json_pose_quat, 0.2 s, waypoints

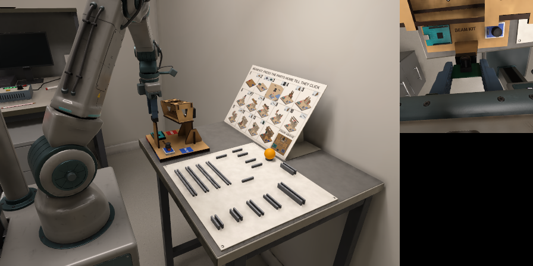R 354 355 1020, 1 0 -100, -1 -100 0, 41. Base. Camera 123 -554 1370, 38 82 -43, 90 -43 -1
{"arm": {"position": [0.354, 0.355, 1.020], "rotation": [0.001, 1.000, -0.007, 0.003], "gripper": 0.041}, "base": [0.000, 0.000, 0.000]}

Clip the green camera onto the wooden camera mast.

{"arm": {"position": [0.354, 0.355, 1.010], "rotation": [0.000, 1.000, -0.005, 0.003], "gripper": 0.031}}
